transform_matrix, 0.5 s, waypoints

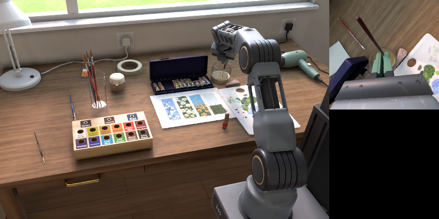R -78 -642 109, -35 -39 -85, -75 66 0, 4. Base. Camera 524 496 794, -23 -76 -61, -96 27 3
matrix: -0.561 -0.752 -0.346 -0.078 -0.644 0.659 -0.390 -0.642 0.521 0.004 -0.854 0.109; gripper: 0.004
base: 0.000 0.000 0.000

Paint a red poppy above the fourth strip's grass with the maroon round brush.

matrix: -0.560 -0.752 -0.347 -0.074 -0.644 0.659 -0.388 -0.645 0.520 0.006 -0.854 0.109; gripper: 0.000
